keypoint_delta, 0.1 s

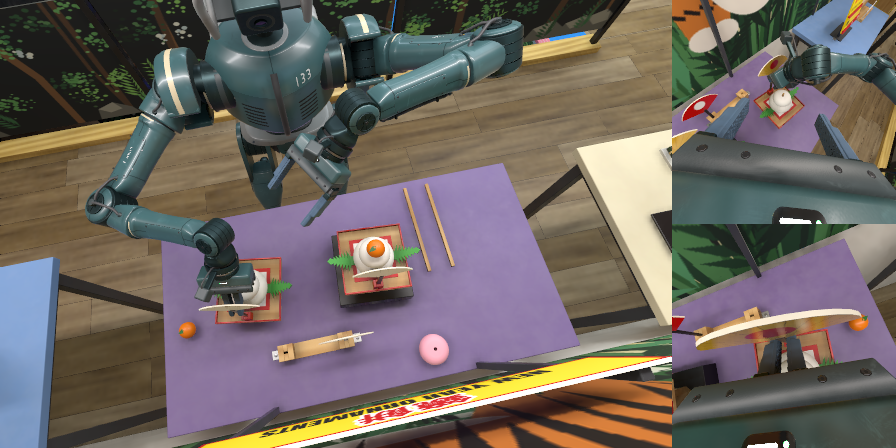R -253 839 106, 3 82 -58, -100 -1 -6, 9. L -102 625 282, -60 61 -51, -65 -1 76, 92. Base. Camera 1020, -2 94 35, 100 3 0

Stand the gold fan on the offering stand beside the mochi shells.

R501502500496500500505500500 L500500500500500500500500500 B500500500
